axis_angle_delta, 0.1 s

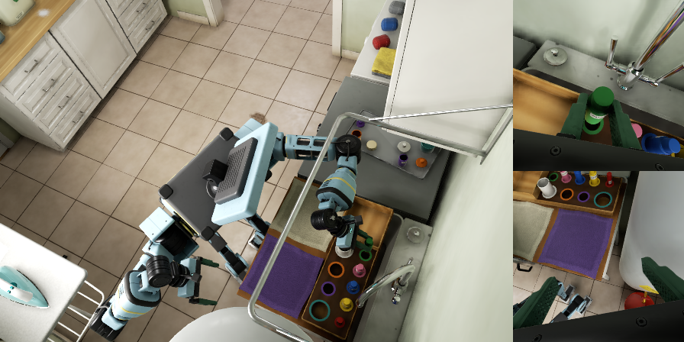R 340 -252 317, 42 40 -82, 69 -73 0, 110. L 605 220 168, 66 33 -67, 45 -89 0, 29. Base. Camera 800 -235 1596, -43 25 -87, 71 68 -16

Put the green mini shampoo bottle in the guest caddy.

right position: 0.0 0.0 0.0
left position: 0.3 -0.6 -2.6; rotation: 0.55 -0.64 -0.54 0.3; gripper: 2.5
